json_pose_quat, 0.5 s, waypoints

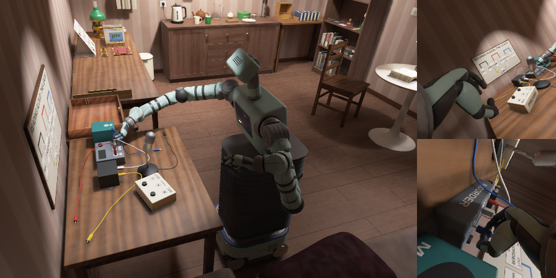R 788 -232 78, 91 0 -41, 3 100 7, 2, tips 15 28 90, 16 46 91, 5 38 53. L 379 381 264, 47 -46 -76, -79 17 -59, 15, tips 14 -20 91, 14 -59 92, 5 -37 62. Base. Camera 772 1215 998, -29 -78 -55, -94 33 4
{"right": {"position": [0.788, -0.232, 0.078], "rotation": [0.545, 0.032, 0.838, 0.022], "gripper": 0.002, "thumb": [0.015, 0.028, 0.090], "index": [0.016, 0.046, 0.091], "middle": [0.005, 0.038, 0.053]}, "left": {"position": [0.379, 0.381, 0.264], "rotation": [0.061, -0.543, 0.764, -0.344], "gripper": 0.015, "thumb": [0.014, -0.020, 0.091], "index": [0.014, -0.059, 0.092], "middle": [0.005, -0.037, 0.062]}, "base": [0.000, 0.000, 0.000]}

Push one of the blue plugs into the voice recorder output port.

{"right": {"position": [0.789, -0.231, 0.072], "gripper": 0.000, "thumb": [0.018, 0.047, 0.079], "index": [0.020, 0.029, 0.078]}, "left": {"thumb": [0.013, -0.019, 0.091]}}
